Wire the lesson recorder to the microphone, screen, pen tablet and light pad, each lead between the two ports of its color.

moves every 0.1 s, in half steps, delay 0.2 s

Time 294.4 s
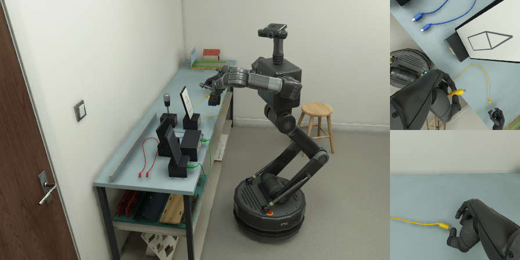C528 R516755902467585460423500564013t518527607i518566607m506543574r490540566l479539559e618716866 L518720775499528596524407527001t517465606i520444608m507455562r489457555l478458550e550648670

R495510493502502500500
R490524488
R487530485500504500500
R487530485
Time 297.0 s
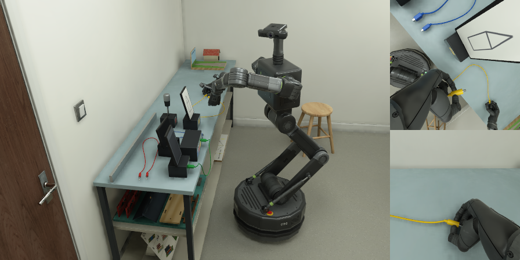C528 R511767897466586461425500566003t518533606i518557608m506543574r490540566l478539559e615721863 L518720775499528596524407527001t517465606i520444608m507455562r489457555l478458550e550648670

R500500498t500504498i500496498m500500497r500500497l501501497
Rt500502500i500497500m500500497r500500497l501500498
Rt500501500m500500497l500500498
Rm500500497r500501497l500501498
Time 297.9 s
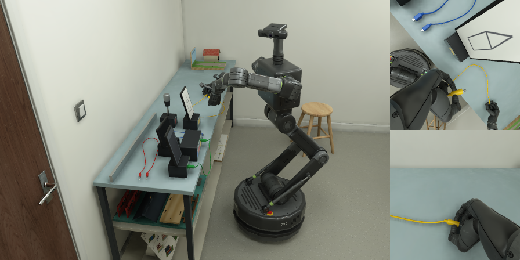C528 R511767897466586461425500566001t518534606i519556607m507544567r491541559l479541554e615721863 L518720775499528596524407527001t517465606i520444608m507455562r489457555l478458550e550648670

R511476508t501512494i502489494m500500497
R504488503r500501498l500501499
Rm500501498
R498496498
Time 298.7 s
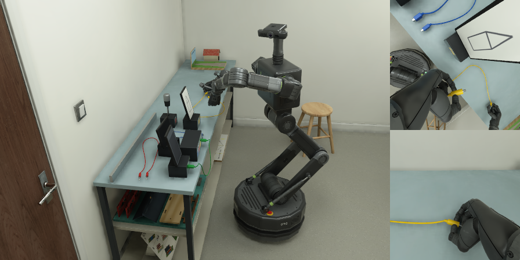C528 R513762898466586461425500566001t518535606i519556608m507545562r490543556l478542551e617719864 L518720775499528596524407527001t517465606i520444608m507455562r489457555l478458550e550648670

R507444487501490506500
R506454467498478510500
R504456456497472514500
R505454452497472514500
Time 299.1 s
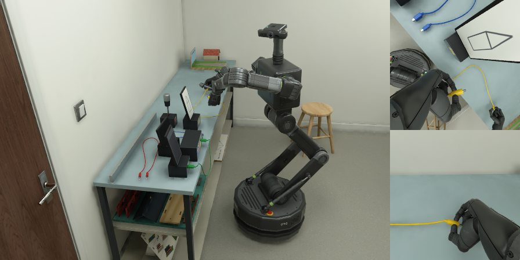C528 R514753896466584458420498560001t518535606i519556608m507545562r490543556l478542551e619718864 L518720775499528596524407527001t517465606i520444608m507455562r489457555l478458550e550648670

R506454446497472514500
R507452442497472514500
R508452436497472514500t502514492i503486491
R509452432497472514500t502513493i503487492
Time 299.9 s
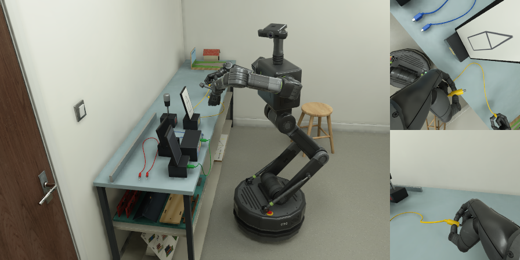C528 R518735871470577443405482526001t518535606i519556608m507545562r490543556l478542551e624722860 L518720775499528596524407527001t517465606i520444608m507455562r489457555l478458550e550648670

R518472406495472513500t503523486i505479485e512520480
R519478404497472514500t503525483i505477482e510520478
R520482398497472514500t503522485i505479484e511522476
R520484396497472514500t503522486r500501500e509522475
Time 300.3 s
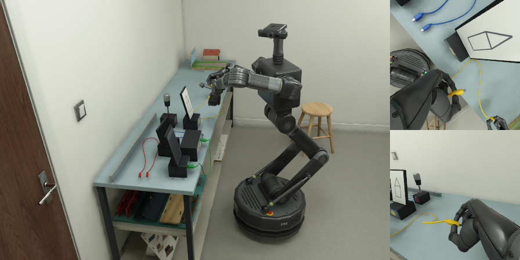C528 R522729852474573436404473508001t518535606i519556608m507545562r490543556l478542551e627726856 L518720775499528596524407527001t517465606i520444608m507455562r489457555l478458550e550648670

R521486394497472514500t502518489i504483488r500501499l500500499e509524475
R520490398497474514500t502520487i504481486e505522476 L496492497502500500500
R506498416497480507500t503522485i505479484 L485458491507504503500
R489504439t503522486 L473422482515506505500
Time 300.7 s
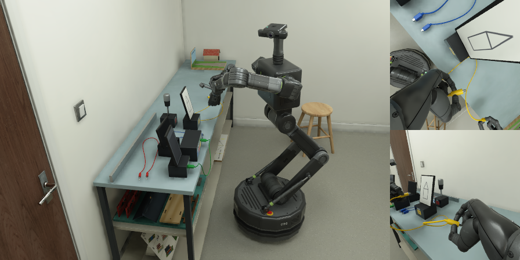C528 R526727833479570432407464492001t518535606i518556608m507545562r490543555l478542551e628729853 L518720775499528596524407527001t517465606i520444608m507455562r489457555l478458550e550648670

R477508451500494498500t502519488i504481487 L469406472523510509500
R477508451500494498500t502515491i504485490m500500499 L477408463527512509500
R479508451t501511494i502488493 L487418451530514512500
R479506453500496500500 L497428442532514512500r501500501l501500501
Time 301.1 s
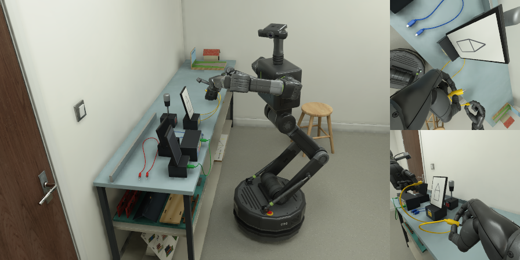C528 R524728820484569429408463485001t518535606i518556608m507545562r490543555l478542550e626731851 L513704771503517599530406515001t517465606i520444608m507455562r489457555l478458550e551652661

R481506451500496500500m500500501 L506446430532514512500t502485492i502515491
R481506451500496498500 L511458421532514512500t503482490i503517489e542578421
R481506451500496498500t504513493l500500501 L518472410530514514500t503480488i503519487
R481506451500494500500 L521480402528514514500t504478486i504521485
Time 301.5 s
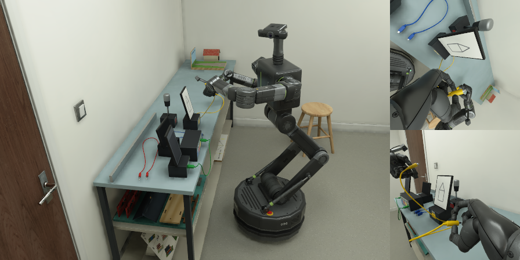C528 R520730809487569429409464482000t516534607i526554608m507545562r490543555l478542550e621732852 L514689756513493599539409489001t516465606i519444608m507455562r490457556l478458551e560669640

R483506450500494500500 L526492395524514511500t504476484i505523483
R483506450500494500500t506513492i496489492r499500501 L527498393520512510500t505475483i505523481
R483506450 L529506392515508509500i505523482
R485506450500496500500 L529510392511506508500e577532450
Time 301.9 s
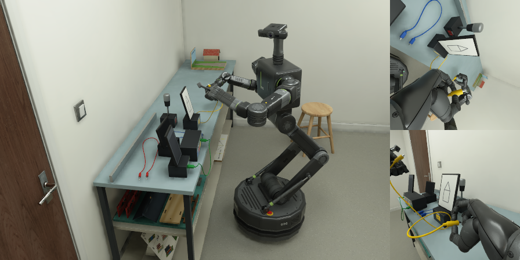C528 R517732800490569428409464478000t516534607i526554608m507545562r490543555l478542551e616733853 L519686738522480595544415472000t516465606i519445608m507455562r490457556l478458551e570682628

R487506451500494500500t504513493i502490494 L531514392505506507500e579516452
R487508451500494500500 L531518394e575504458
R487508451498494502500 L529522394495500503500
R490508449498494502500 L529526394489496502500
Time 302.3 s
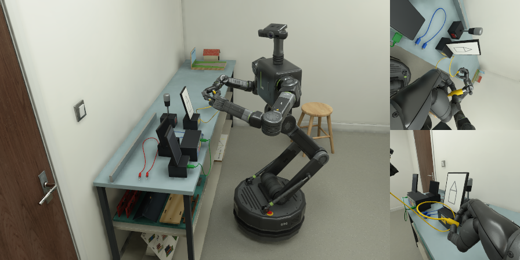C528 R514733790493569428410464475001t520534606i519556608m507545562r489543556l477542551e610734852 L525689716527476593547419465000t516465606i519444608m507455562r490457556l478458551e586690618

R491508449498494502500t500512494 L528528397484492501500
R491508449500494502500 L529534404478490498500
R493508450 L525536413474488497500
R493508450498496502500 L519538424470484496500t504477485i505522484
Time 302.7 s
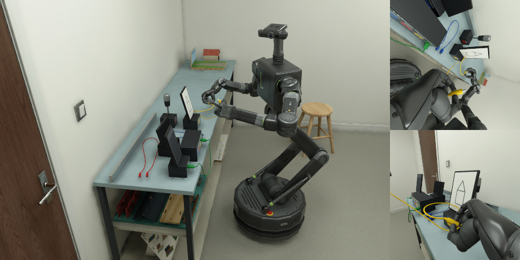C528 R512735780496568427412463471001t521535606i519556608m507545562r489543556l477542551e604737850 L531695695523484596549417474000t516465606i519444608m507455562r490457556l478458551e602688610

R495508450498494502500 L514538440466482495500t504480488i504519487r499500499l500500499
R495510450498494502500 L509540453464482495500t503485492i503515491m500499499r499499498
R497510451498494502500 L505542464465482493500t503486493i503514492r500500499
R497510451498496502500 L501542474467482494500t503487494i503513492
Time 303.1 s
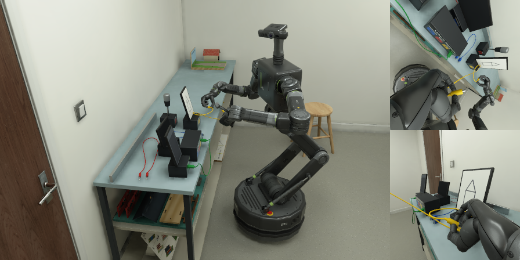C528 R511737768498567426413462468001t520535606i519556608m507545562r489543556l477542551e598741845 L535705679510508599547412502000t516465606i519444608m507455562r490456555l478458550e617682606

R497508451497496504500 L498540481467480494500i503513492m500500501
R500508449497496504500 L496542487467480494500m500501501l500500501
R499508451497494504500 L493544493467480494500
R500508449495494503500 L492546498467480494500
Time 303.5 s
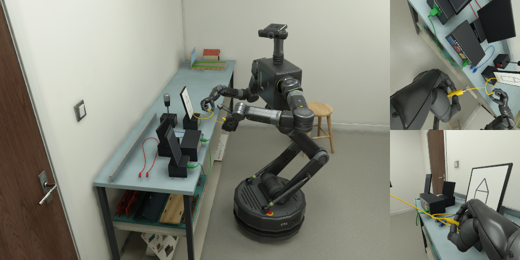C528 R511739758499566425415459466001t520535606i519556608m507545562r489543556l477542551e595745839 L534715675497530595541413529001t516466606i518444609m507454562r490457555l478458550e619680606

R497510451 L487548504467480494500
R499510451496496501500 L484548507467480494500e458498506
R499510451495496503500 L484550511467480494500e449502509
R497512453497496504500 L481550513467480494500t503485492i503514491l501500500
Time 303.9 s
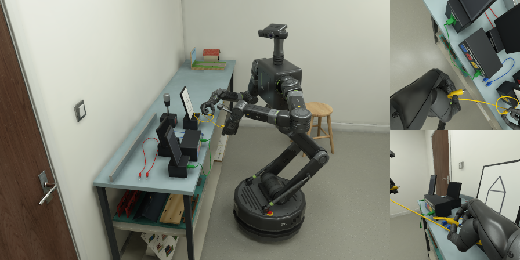C528 R511741748500564423417457464001t520535606i519556608m507545562r489543556l477542551e593747834 L532724674488549586533420550001t516466606i518444609m507455562r490457555l478458551e616681606

R497512453497496504500 L479554516467478494500
R497512453495496505500 L476556520468478496500
R497516453 L473560523468478496500t503486493
R497518453495498503500 L473560525467478494500i503513492
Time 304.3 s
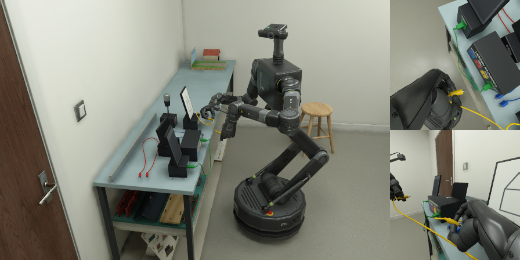C528 R511744737501562421420454462001t520535606i519556608m507545562r489543556l477542551e590751826 L527737677478570568519435573001t516465606i519444609m507455562r490457555l478458551e600684610

R495520454495496505500t500511495i502488493 L470562527467478494500t503485492i503514491
R494522458495496505500t499512494e494508466 L470562529469480494500t503483490i504516489
R494516466495498503500 L475552524474484495500t503483491
R496512477496498501500 L482538519482488497500t503485492i503514491
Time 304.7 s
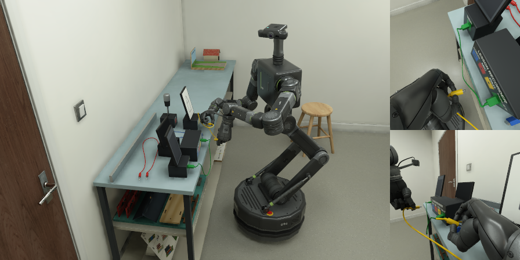C528 R510748727501559419422450462001t519534606i521556608m507545562r489543556l477542551e588753819 L521751681473584547504452588001t516465606i518444609m507455562r490457555l478458551e582690620

R500506488 L490518508t503487493i503513492
L497504504496498501500
R502498500 L502498500
L502498500500500500500
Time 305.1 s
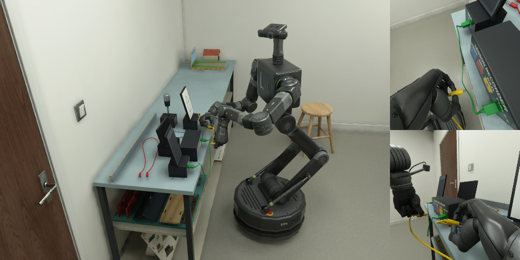C528 R509750724502558418423449462001t518535606i521556608m507545562r489543556l477542551e588753816 L518756683472588539499460591001t517466606i518444609m507455562r490457555l478458551e576693625

hold
hold
L502498502
hold
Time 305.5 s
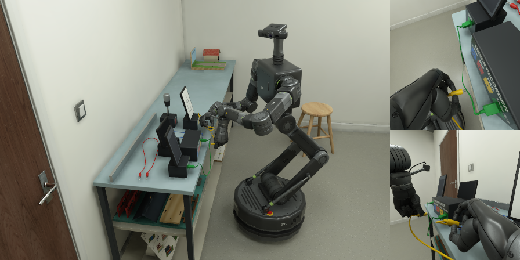C528 R509750724502558418423449462001t518535606i521556608m507545562r489543556l477542551e588753816 L518756683472588538499460592001t517466606i518444609m507455562r490457555l478458551e576693625

R502498502
hold
hold
hold
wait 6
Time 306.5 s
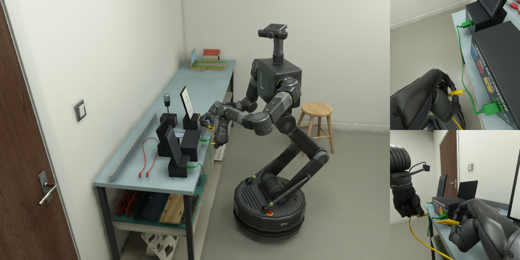C528 R509750724502558418423449462001t517535607i522556608m507545562r489543556l477542551e588753817 L518756683472588538499460592001t517466606i518444609m507455562r490457555l478458551e575693626

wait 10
Lt502487494
hold
hold
hold
hold
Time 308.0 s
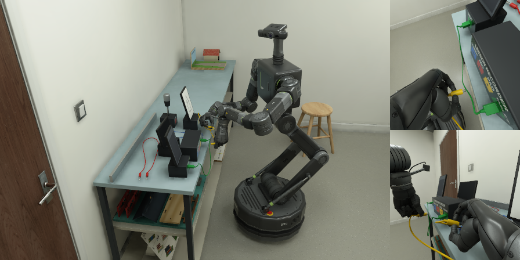C528 R509750724502558418423449462001t517535607i522556608m507545562r489543556l477542551e588753817 L518756683472588538499460592001t516466606i518444609m507455562r490457555l478458551e575693626

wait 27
Lt502486493
hold
hold
hold
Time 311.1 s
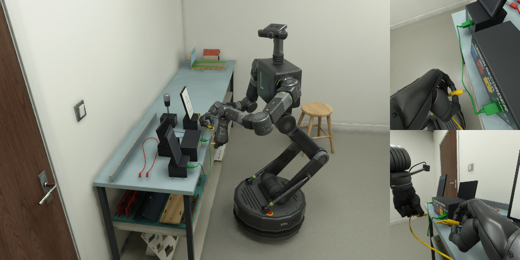C528 R509750724502558418423449462001t517535607i522556608m507545562r489543556l477542551e588753817 L518756683472588538499460592001t516466606i518444609m507455562r490457555l478458551e575693626

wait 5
Re484488530
Re467476553
Re457468563
Re458468557
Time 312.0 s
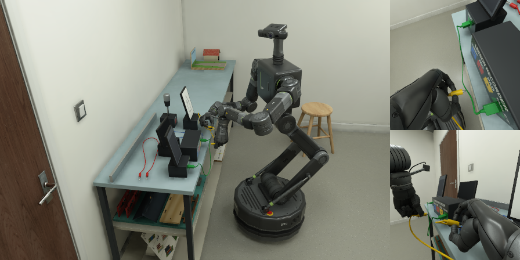C528 R509750724502558418423449462001t517535607i522556608m507545562r489543556l477542551e587752818 L518756683472588538499460592001t516466606i518444609m507455562r490457555l478458551e575693626

Re458466551
Re468474537
hold
hold
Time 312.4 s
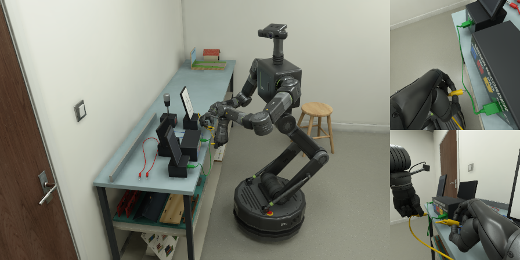C528 R509750724502558418423449462001t517535607i522556608m507545562r489543556l477542551e578746830 L518756683472588538499460592001t516466606i518444609m507455562r490457555l478458551e575693626

hold
R494474497499494496500
R487452491498488491500
R475434483493482482500t502514492i500487492
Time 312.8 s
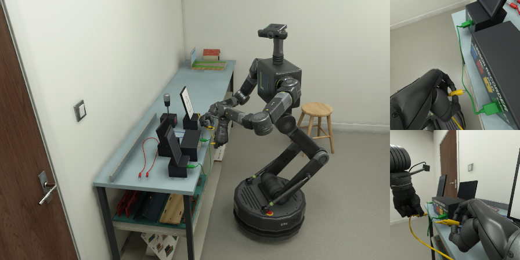C528 R509750724502558418422449462001t517535607i522556608m507545562r489543556l477542551e575744832 L518756683472588538499460592001t516466606i518444609m507455562r490457555l478458551e575693625

R468432475492478476500t502513493i500488493
R461432468491478472500
R459436459492480468500
R461436450494486466500
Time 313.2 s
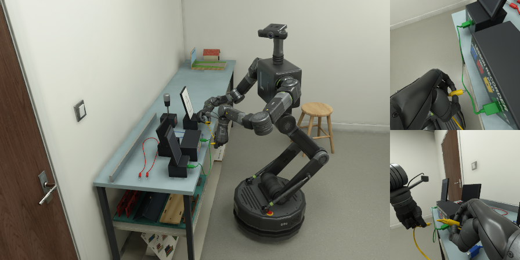C528 R504737720520553417422458454001t517535606i518556608m507545562r489543556l477542551e561738828 L518756683472588538499460592001t516466606i518444609m507455562r490457555l478458551e575693625

R461434439498492469500
R463440428504500470500
R465454416509510473500t502514492i503486492
R467482406514516478500t502517491i503484490
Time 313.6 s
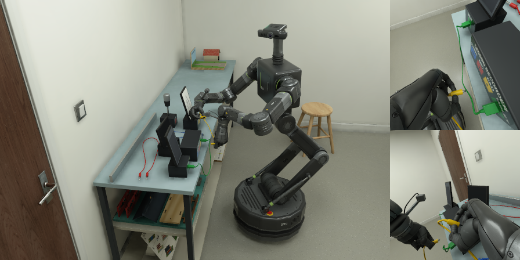C528 R498725711538544418419473448001t517535606i518556608m507545562r489543556l477542551e549734818 L518756683472588538499460592001t516466606i518444609m507455562r490457555l478458551e575693626

R470510404520520483500t502519489i504482488
R474534403520520490500t503521487i505480486
R477544408520518494500t503523485i504478484
R482540427515514497500t504525483i506477482
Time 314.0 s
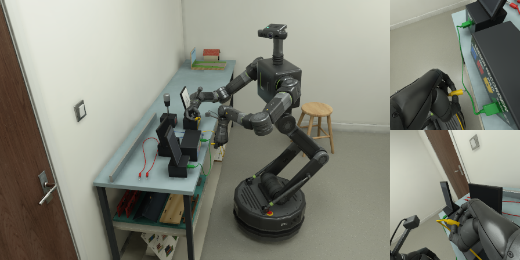C528 R490722689537546420411494455001t517535606i519556608m507545562r489543556l477542551e537725798 L518756683472588538499460592001t516466606i518444609m507455562r490457555l478458551e575693625

R488530449511510498500t504525482
R494516476506506501500
R499506494t503524484i505478483
Rt502519488i504481487m500500499r500500499l501500499
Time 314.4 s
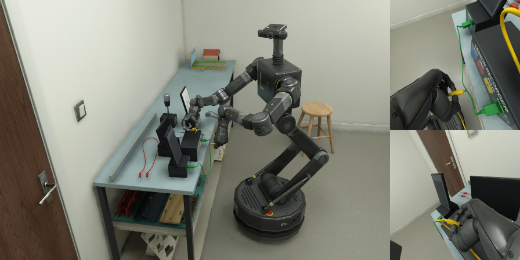C528 R486730675532553421408500462000t518535606i519556608m507545562r489543556l477542551e537723786 L518756683472588538499460592001t516466606i518444609m507455562r490457555l478458551e575693625

R502498502t501515491i503485490m500501498r500501498l500500498
Rt501512493i502488492m500500499l500500499
Rr500501500
Rm500499501r500500501
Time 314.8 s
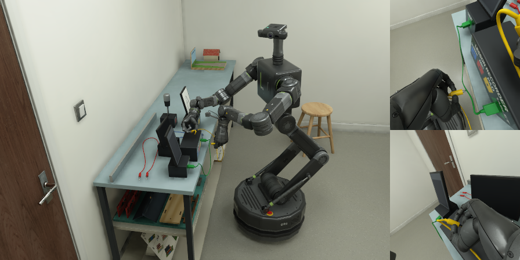C528 R486730675531553421407500463001t518535606i519556608m507546561r490543555l478542550e537723786 L518756683472588538499460592001t516466606i518444609m507455562r490457555l478458551e575693625

hold
hold
hold
hold
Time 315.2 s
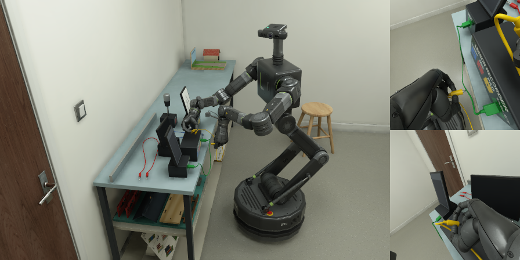C528 R486730675531553421407500463001t516534607i522555608m507545562r490544555l477542550e537723786 L518756683472588538499460592001t516466606i518444609m507455562r490457555l478458551e575693625

R502500502 L500498502
R502508502t504513493i499488493m500500501l501499501 L485500503501500506500
R502516502 L472504507500500510500
R502522502 L464506509499500514500e488504512
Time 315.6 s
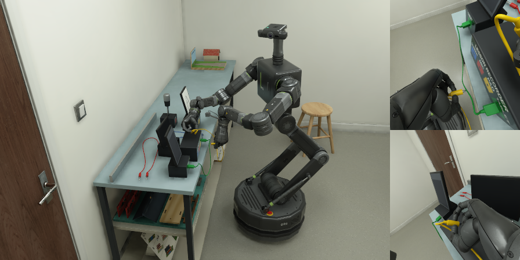C528 R486730675531553421407500463001t516535607i522555608m507545562r490544555l477542550e537723786 L518756683472588538499460592001t516466606i518444609m507455562r490457555l478458551e575693625

R501520504 L463508511501500515500e488504512
R501512504500502498500 L464506509501500515500
L466506508500500512500
L475502505500500510500
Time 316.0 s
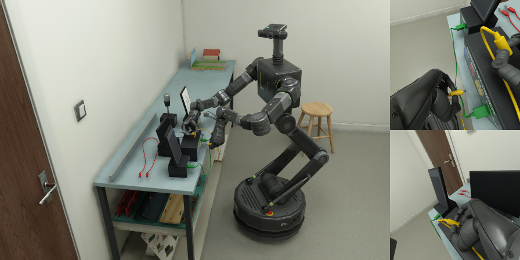C528 R486735675531553421407500463001t518534606i519556608m507545563r490544556l478541551e538725786 L510758684463585539503459591001t516466606i518444609m507455562r490457555l478458551e573694628

L485500505
L493498505
R502498502 L495496503
R502504502 L495496503
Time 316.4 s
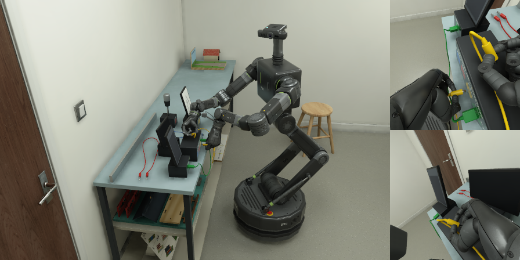C528 R486735675531553421407501463001t518534606i519556608m507545563r490544556l478541551e538725786 L505759685459582539505459591001t516466606i518444609m507455562r490457555l478458551e572696629

R502510502 L493496503
R502514502
R502514502 L498496502
R502516502t502516491i503486491 L497494504500498500500
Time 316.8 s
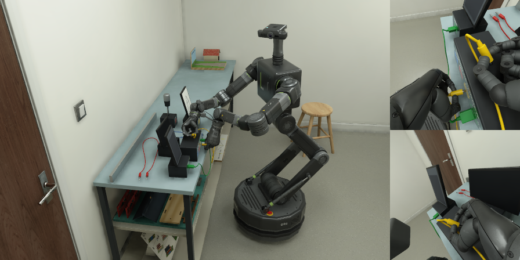C528 R486737675531553421407501463001t518534606i519556608m507545563r490544556l478541551e538726786 L504759685459582539505459591001t516466606i518444609m507455562r490457555l478458551e571696630

R502520500t502518489i503484489r500499500
R504522501t502521488i504482488 Lt503484492i503515490
R506522501t503523485i504480485 L497496504t504482490i504517488
R506522501t504525483i505478483 L495496503t504479488i504519486
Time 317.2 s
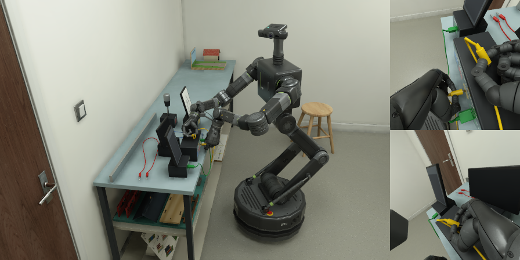C528 R486738675530554421407499464001t518534606i519556608m507545563r490544556l479541550e539726786 L503759685459582539504459591001t516465606i518444609m507455562r490457555l478458551e571696630

R508522500497498495500i506477482 L493496503t505477486i505521484
Rt503525483 L493498503t505475484i506523482
Ri506477482 L493498503500498500500t505475483i506524481
hold
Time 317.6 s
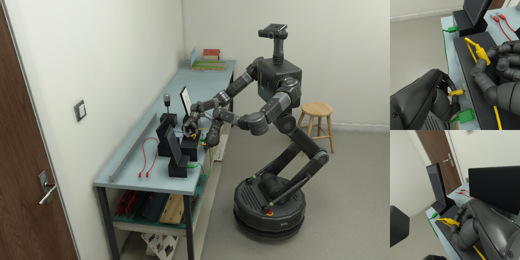C528 R486738675530555422407498463000t518535606i519556608m507545563r490543556l479541550e539726786 L503759685459583539504459591000t516465606i519444609m507455562r490457555l478458551e571696630

hold
hold
R506522499
hold
hold
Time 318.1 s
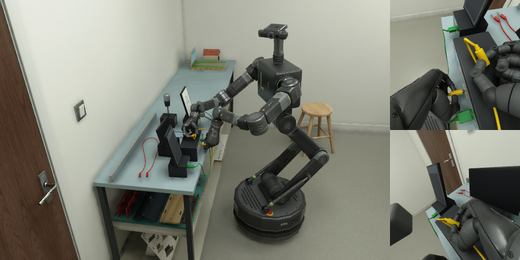C528 R486738676530555422407498463000t518535606i519556608m507545563r490543556l479541550e539726786 L503759685458583538503459591000t515464606i518444609m507455562r490457555l478458551e570696631

R506534499 L493496503500498502500
R508542500 L491496504500496502500
R513544498 L487496506500494500500
R515542497 L485496505500494500500
hold
L487496504
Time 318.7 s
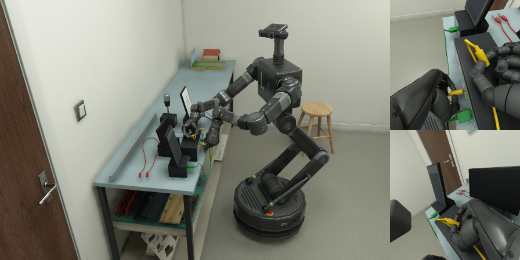C528 R486739676529556422407496463000t518535606i519556608m507545563r490543556l479541549e539726786 L502759686457583537500459591000t515464606i518444609m507455562r490457555l478458551e569696632

hold
hold
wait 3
R513544496 L485496503
R515548497 L481496504
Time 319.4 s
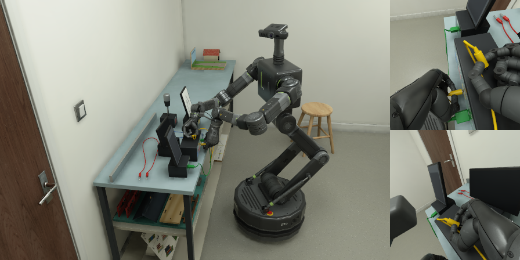C528 R486739676529557423407496462000t518535606i519556608m507545563r490543556l479541550e539726786 L502759686457583536499460592000t515464606i518444609m507455562r490457555l478458551e569696632

R517548495 L476496506500498500500t506475482i506525480
R519548496 L474494507500494500500
R522548494 L476496508
L480494506502498502500
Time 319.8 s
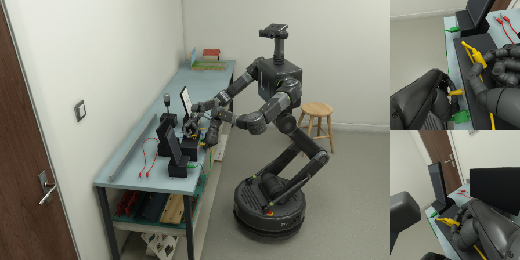C528 R486739676528557423407495462000t518535606i519556608m507545563r490543556l479541550e539726786 L501759686457583535497460592000t514464605i518444608m507455562r490456555l478458551e568697634

hold
hold
hold
R511522498496502491500 L491496502500504500500t508477485i506524482m500500501r500501501
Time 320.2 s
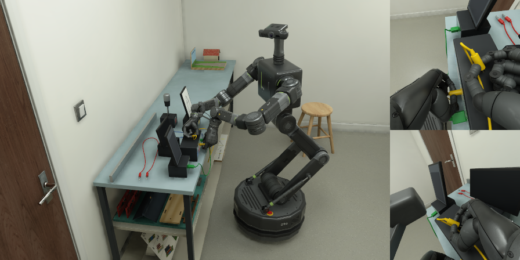C528 R486739676529557423408495462000t518535606i519556608m507545563r490543556l479542550e539726786 L500759686456583535495459591000t513463605i518443608m507455562r490456556l478458551e568697634

R504498501498502498500 L500498500500506500500t506486492i503515489m500501504r500502503l501501503e503490494
R502488500496502499500 L502498500500508500500t504499499i500500497m500500507r500502507l501503505
R502484502 L500498500498508500500t503506501i499493500m500501510l500501505
R501486504 L500498500498508500500t502507501i498492500m500501508r500501504l500501503
